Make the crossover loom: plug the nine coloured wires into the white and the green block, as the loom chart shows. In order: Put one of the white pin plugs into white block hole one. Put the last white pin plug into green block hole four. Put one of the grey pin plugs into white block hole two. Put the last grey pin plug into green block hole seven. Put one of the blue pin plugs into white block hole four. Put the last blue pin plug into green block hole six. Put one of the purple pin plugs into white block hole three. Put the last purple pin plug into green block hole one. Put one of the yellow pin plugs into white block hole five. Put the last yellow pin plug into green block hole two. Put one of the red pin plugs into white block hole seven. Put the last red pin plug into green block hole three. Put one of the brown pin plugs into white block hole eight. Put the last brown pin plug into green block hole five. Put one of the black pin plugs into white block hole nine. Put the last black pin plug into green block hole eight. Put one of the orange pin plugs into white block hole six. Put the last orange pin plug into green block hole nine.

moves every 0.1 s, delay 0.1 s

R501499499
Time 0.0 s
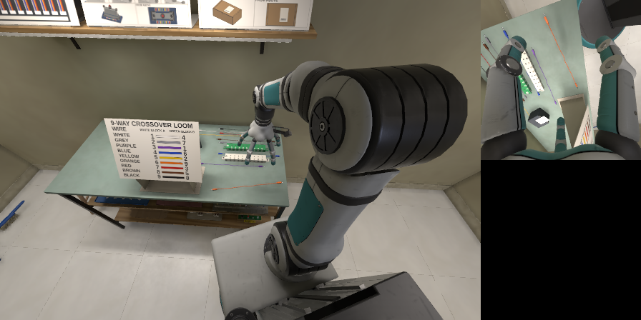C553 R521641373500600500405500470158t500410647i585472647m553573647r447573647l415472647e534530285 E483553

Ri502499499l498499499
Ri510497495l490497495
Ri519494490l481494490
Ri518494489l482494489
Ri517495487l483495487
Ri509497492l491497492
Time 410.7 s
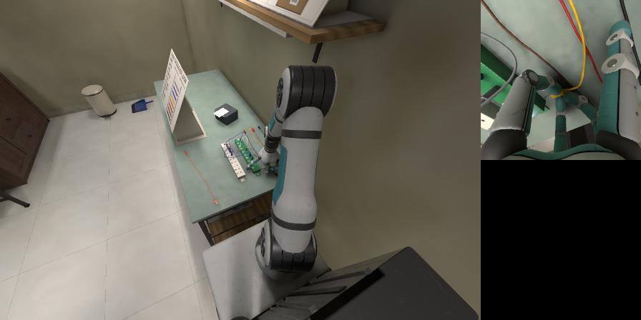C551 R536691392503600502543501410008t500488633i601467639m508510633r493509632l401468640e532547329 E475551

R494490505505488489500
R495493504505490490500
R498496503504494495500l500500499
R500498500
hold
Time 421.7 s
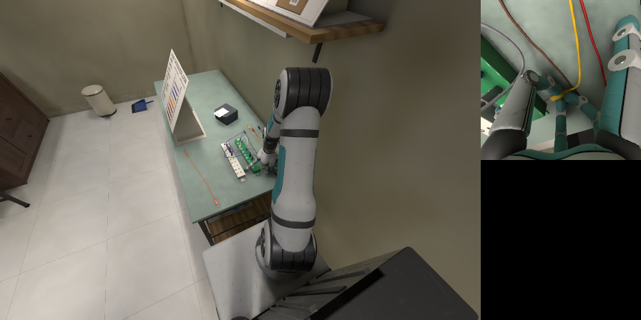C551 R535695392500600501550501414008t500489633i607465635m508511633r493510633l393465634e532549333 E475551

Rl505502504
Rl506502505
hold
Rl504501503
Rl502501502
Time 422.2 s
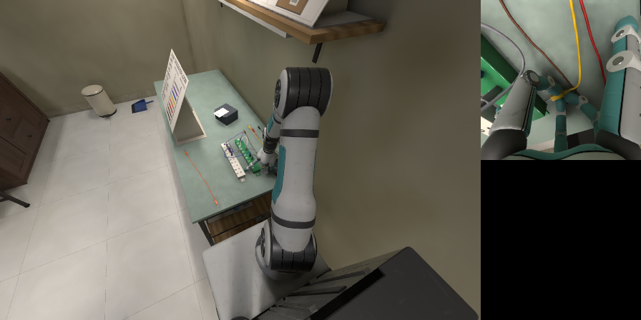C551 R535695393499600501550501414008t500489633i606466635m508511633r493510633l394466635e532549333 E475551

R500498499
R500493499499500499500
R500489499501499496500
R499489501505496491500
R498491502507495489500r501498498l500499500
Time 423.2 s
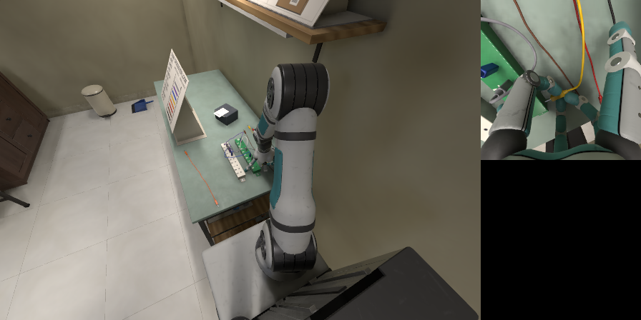C551 R534689394516598511556500417008t500489633i601467638m508511633r493510633l395466636e528545328 E475551

hold
R500500498
R497500497i501500500
R496500496500500501500t500502499m498498498
R496498496498500502500l497499497
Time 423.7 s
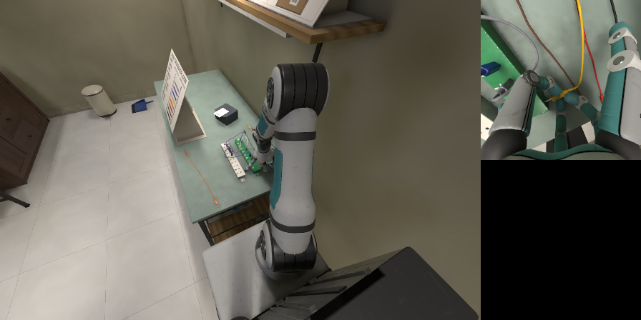C551 R533689393514598510556501417008t500489633i602467638m508511633r493510633l397466638e527545327 E475551

R497496496496500504500i501500499m498498498r501498499l496499497
R497494497495500508500l495499496
R497493497494500510500i502499499m499498499
R495493497493500510500i502499499r500497498
R494493496493500510500
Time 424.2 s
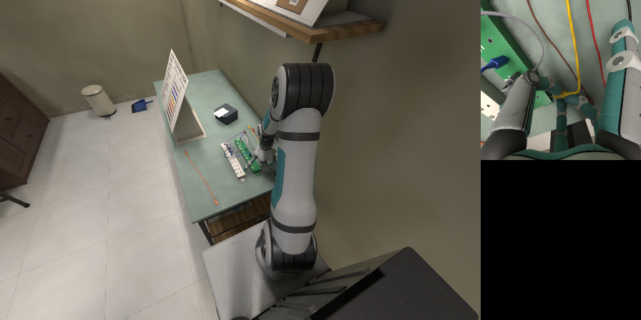C551 R531687391501600500556500417008t500489633i605466636m508511633r494511634l397467638e530545327 E475551

R494494496493500511500i502499498
R495496496493500511500l496498496
R495497496493500510500i501500499
R495497496494500510500
R495498496495500509500
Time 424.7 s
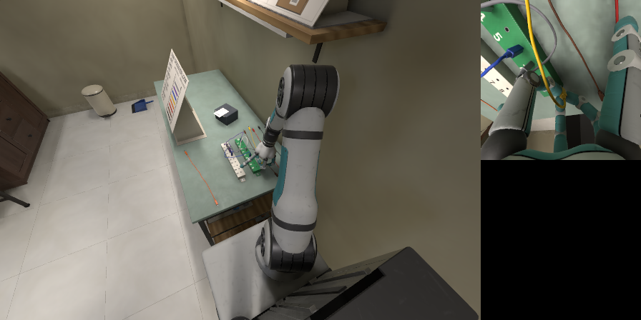C551 R527685389481597487556500417007t500489633i606466635m508510633r493508632l396466637e534547330 E475551

R496499497496500507500
hold
hold
hold
hold
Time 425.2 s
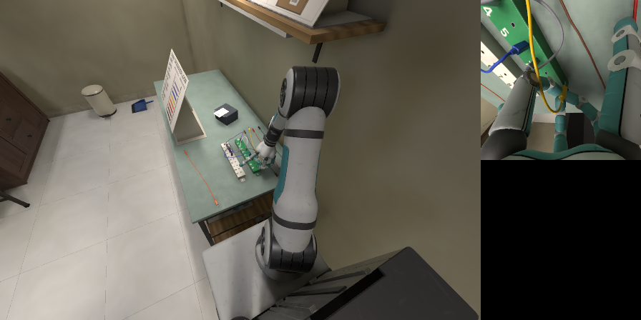C551 R526685389475596484556501417007t500489633i605466635m508511633r493508632l396466637e535548331 E475551

hold
R500500498
hold
hold
hold
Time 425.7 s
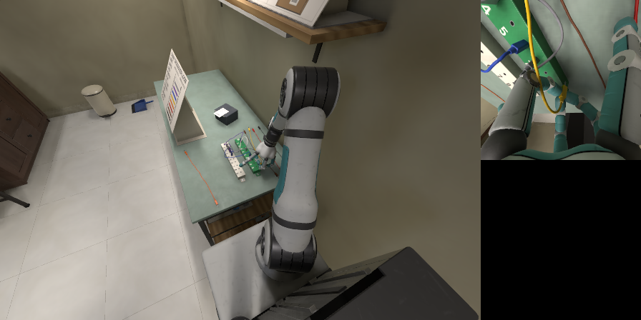C551 R526685388475596484556500417007t500490633i605466635m508511633r493508632l396466637e535548331 E475551

hold
hold
hold
hold
hold
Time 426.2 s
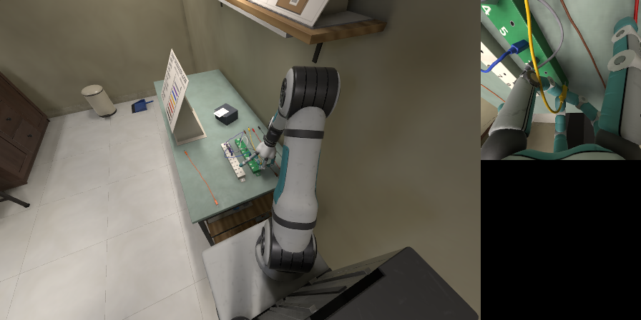C551 R526685388475596484556501417007t500490633i605466635m508511633r493508632l396466637e535548331 E475551

hold
hold
hold
hold
hold
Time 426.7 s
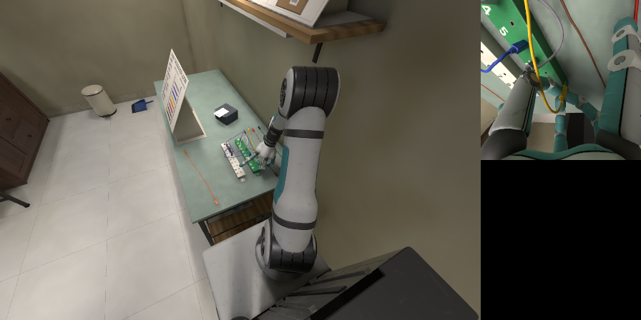C551 R526685388475596484556500417007t500490633i605466635m508511633r493508632l396466637e535548331 E475551

hold
hold
hold
R503494501
R506487503t500503497m497496497r502498498l495499496
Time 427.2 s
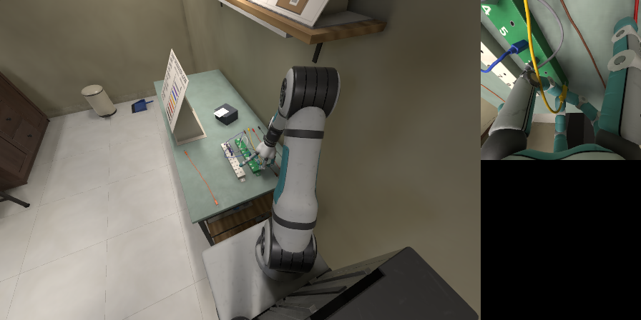C551 R526684389475596484556501417006t500490633i605466635m508511633r493508632l396466637e535548331 E475551

R508478501501499498500t500506495i497501502m496494495r504496496l497499498
R511471497502498496500t500509493i494502504m494492493r505494494l499500500
R520468493506497491500i494502504l503501502
R529468491509495487500t500507494i493502504m495493494r504496496l505502504
R532466488509492488500t500506496i493502504m495493495r503498498
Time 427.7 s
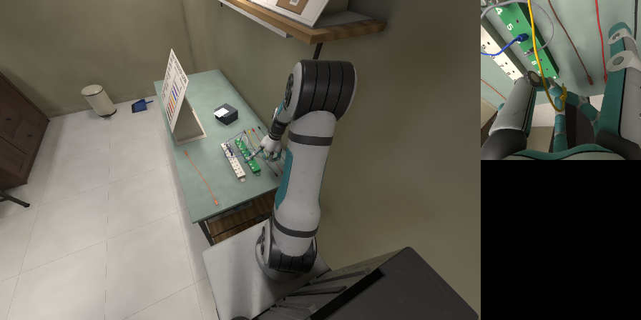C551 R536669387488599492560500420004t500491632i599468640m507511633r494505630l399467639e535539317 E475551

R531466487508489490500t500507495i493502504m495492494r504497497l501500501
R528466487506486493500t500508494i495502503
R524465486503484496500t500508493i495502503m494491493r505496496
R522465485501482498500i496501502
R521465485500481499500
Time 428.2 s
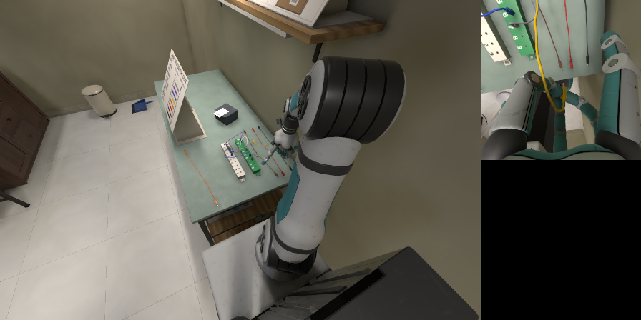C551 R551650380500600501580501440004t500491632i591471644m507511633r494505631l400467640e534532296 E475551

R520464485499481500500
R520464485499481500500
R520465485499481500500
R519467486499482500500
R515474489500486500500
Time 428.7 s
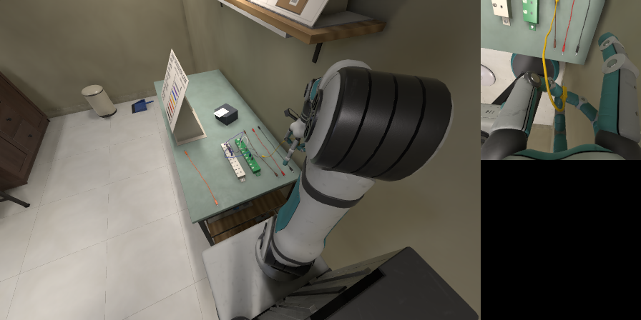C551 R562631372500600500596500473004t500491632i589471645m507511633r494505631l400467640e532530283 E475551

R510483493500491500500
R505492497499495499500
Rt500506496m496493495r503498498
R500500500
hold
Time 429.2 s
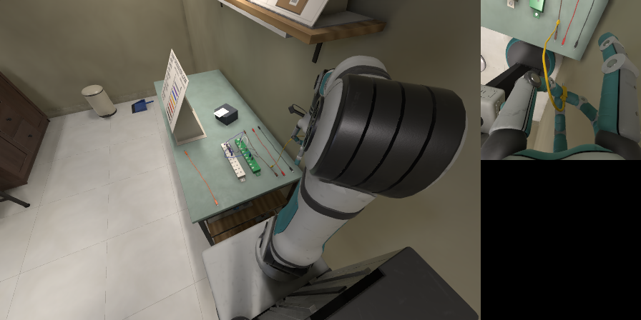C551 R565626370500600500598500482004t500491632i589471645m507511634r494505631l400467640e531530281 E475551

Rt500506495m495492494
hold
hold
hold
hold
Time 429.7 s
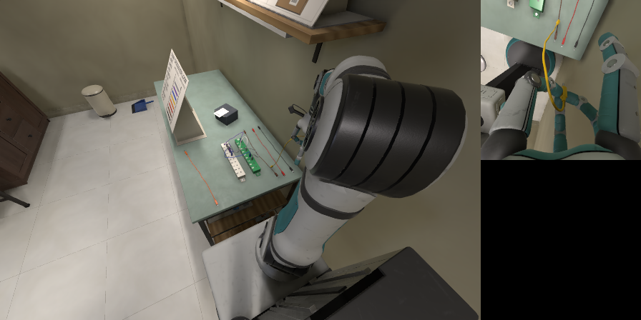C551 R565626370500600500598500481004t500491632i589471645m507511634r494505631l400467640e531530281 E475551

R500500500
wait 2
R492496501500496501500
R483492502500492501500
R478491502500488500500
R476493500500485500500
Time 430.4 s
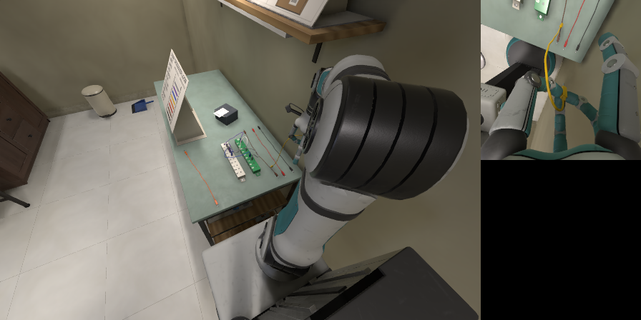C551 R560624371500600500599500490004t500491632i589471645m507511634r494505631l400467640e530529279 E475551

R473496497500480500500
R470497494500476500500
R469498493500475501500t500507495r504497497
R469498493500474501500t500508494m495491493r504497496
R469499494500474501500t500508493m494490492r505496495
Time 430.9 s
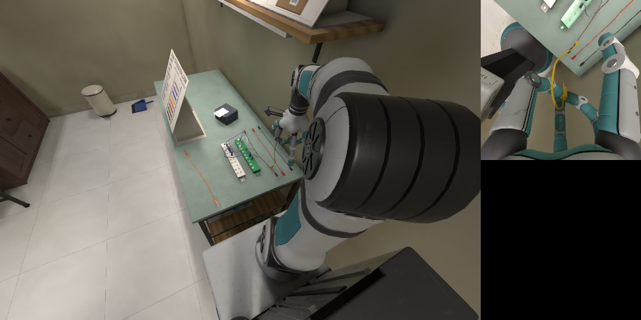C551 R543622369500600500595500532004t500491632i589471645m507511634r494505631l400467640e529530272 E475551

R469498494500475501500t500509492
R470497494500476500500
R470495494500477500500t500509493
R470494494500478501500
R470494494500478501500
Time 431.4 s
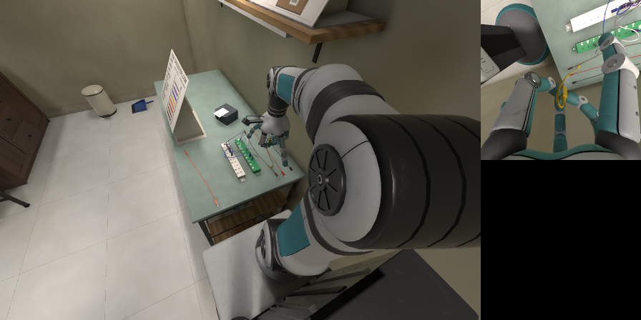C551 R526621365501600500570499572004t500491632i589471645m507511634r494505631l400467640e531530268 E475551

R470494494500478501500
R469494495500479501500
R470495495499480501500
R471496494499481501500
R474498494500485501500
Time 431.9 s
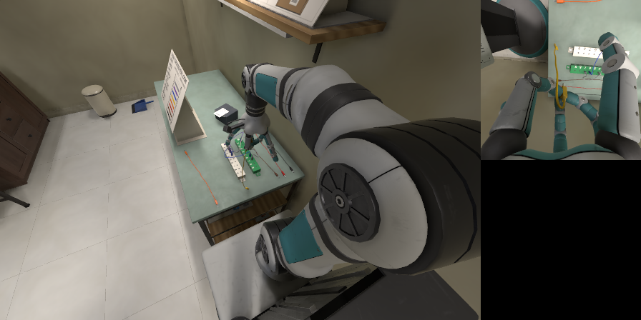C551 R509618362500600500535500594004t500491633i589471645m507511634r494505631l400467640e533530267 E475551

R478500494500489500500t500508494m494491493r504497496
R480501495500492500500t500507495m495492494r504497497
R481502495500493501500t500506495
R481503494500494501500
R481504494500495501500
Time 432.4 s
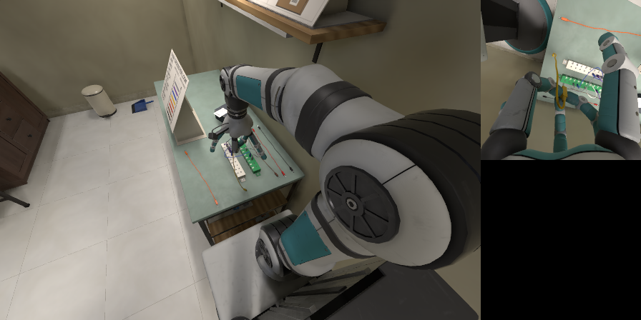C551 R496618359500600500516500599004t500491633i589471645m507511634r494505631l400467640e534530268 E475551

R483504495500496501500
R486503496500496500500
R493501497
R499500499
hold
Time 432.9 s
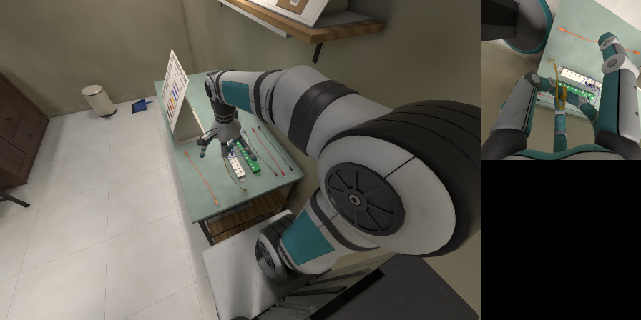C551 R489620357501600500510499600004t500491633i589471645m507511634r494505631l400467640e534530270 E475551

hold
hold
hold
hold
hold
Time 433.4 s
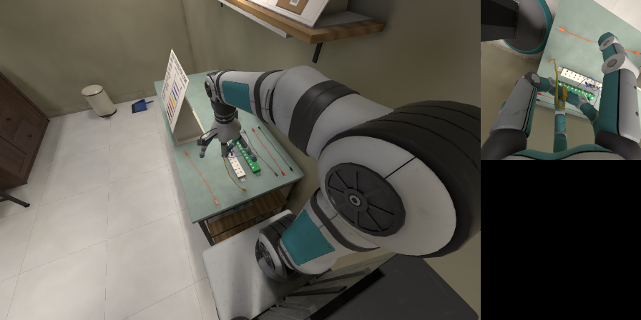C551 R489620357500600500510500599004t500491633i589471645m507511634r494505631l400467640e534530270 E475551

hold
R492499497500501501500
R483499495500503501500
R479499494500503500500
R478498494500503500500
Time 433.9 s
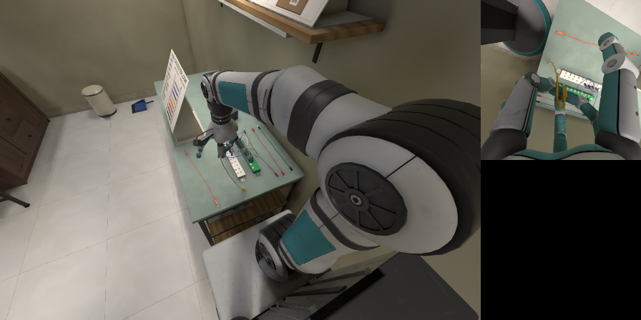C551 R484620355500600500513500599004t500491633i589471645m507511634r494505631l400467640e533530272 E475551

R478498495500503500500
R479499500499503500500
R485501511499503501500
R492501522500502501500
R499501528
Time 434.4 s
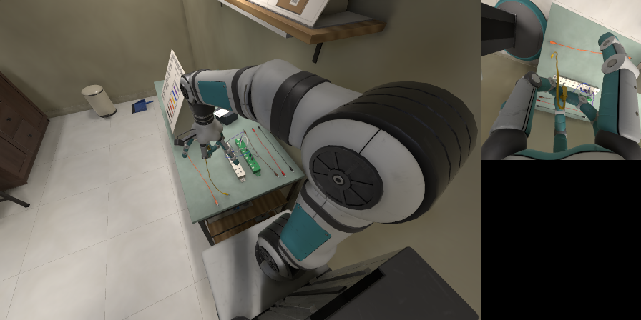C551 R473620357500600500518500598004t500491633i589471645m507511634r494505631l400467640e529529279 E475551

R504501530
R505501530
R504502530501501500500
R503503530
R503504530500502500500
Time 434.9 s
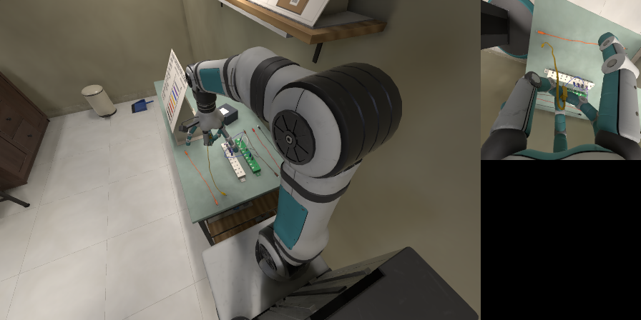C551 R474621374500600500520500598004t500491633i589471645m507511634r494505631l400467640e522531291 E475551

R502505531500503500500
R501506533501504500500
R500507533501504500500m495491494
R499508532501505501500m495492494
R498509532501506501500
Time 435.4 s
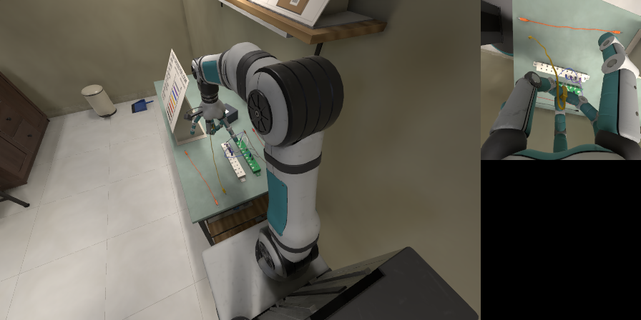C551 R473625392500600500526500597004t500491633i589471645m507511634r494505631l400467640e516535306 E475551

R499510532500507500500t500507494m495491493
R504514528500511500500
R510519522501517501500t500507495m495492494
R519524509501525501500t500508494m494491493
R526528497501532501500t500508493m494490492r505496495
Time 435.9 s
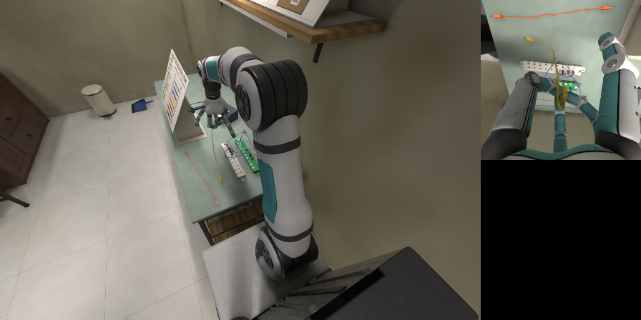C551 R475634407499600500549501587004t500491633i589471645m507511634r494505631l400467640e514541317 E475551

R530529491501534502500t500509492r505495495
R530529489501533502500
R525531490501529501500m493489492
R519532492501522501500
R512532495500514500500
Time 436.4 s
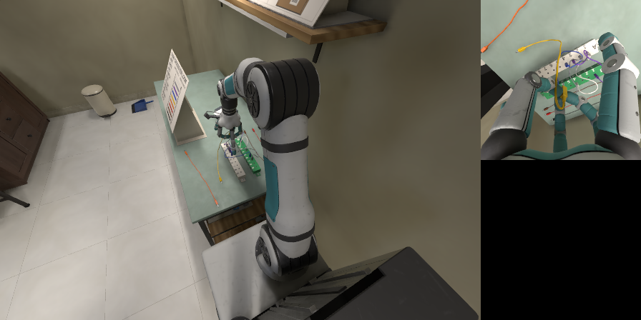C551 R489651403497600502590502544003t500491633i589471645m507511634r494505631l400467640e518540317 E475551

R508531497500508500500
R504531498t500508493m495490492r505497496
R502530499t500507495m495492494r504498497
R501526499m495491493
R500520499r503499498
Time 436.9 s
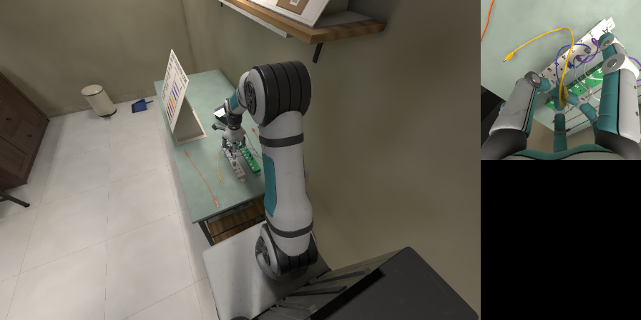C551 R492669402497600502594502535003t500491633i589471645m506512635r495504631l400467640e516544324 E475551

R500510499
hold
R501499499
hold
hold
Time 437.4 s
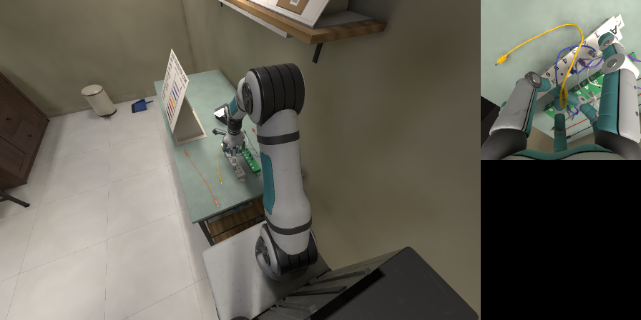C551 R492673402497600502594502535003t500491633i589471645m506512635r495504631l400467640e516545325 E475551

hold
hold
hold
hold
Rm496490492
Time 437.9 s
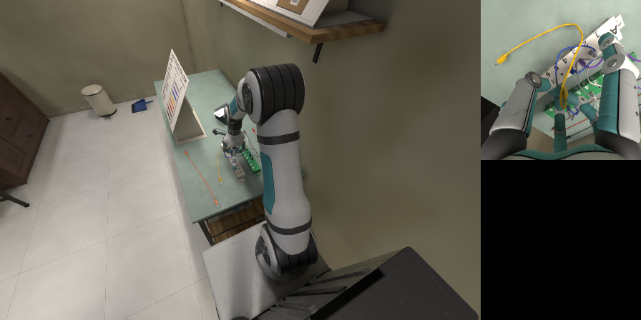C551 R492673402497600502594502535003t500491633i589471645m506512635r495504631l400467640e516545325 E475551

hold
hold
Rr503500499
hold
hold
